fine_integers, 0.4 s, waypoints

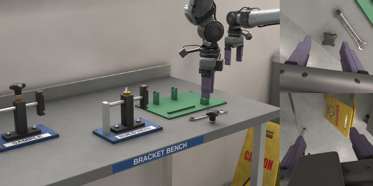R 553 -335 57, 0 0 -100, 0 -100 0, 94. L 224 368 116, 2 1 -100, 42 -91 0, 60. Base. Camera -630 1628 557, 65 -70 -28, -74 -68 -1
55265,-33508,5734,31413,-4,2,9400,22358,36779,11560,-30619,-6800,-273,6030,0,0,0

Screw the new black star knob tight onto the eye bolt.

55277,-33486,5744,31420,-2,2,9400,21169,34890,9437,-30657,-6877,15,6030,-1,-2,-2
